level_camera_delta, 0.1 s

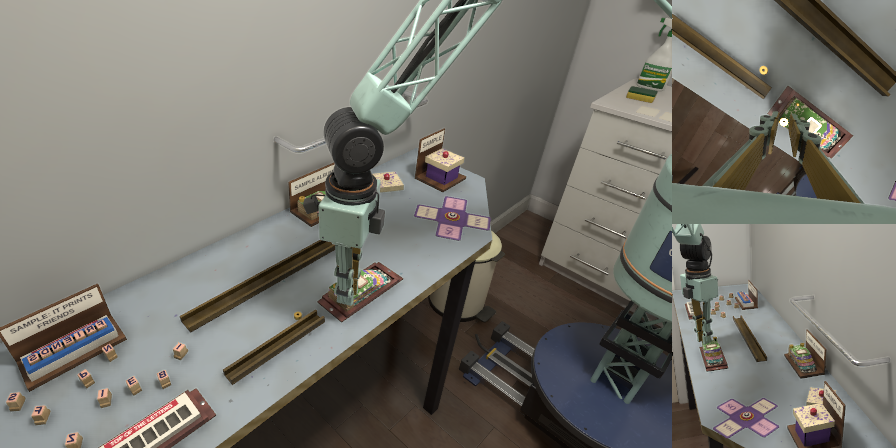R 31 664 676, 0 100 0, 33 -1 95, 21. Camera 726, 1 59 81, 100 -1 0

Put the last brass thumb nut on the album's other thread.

R500495500500500500499
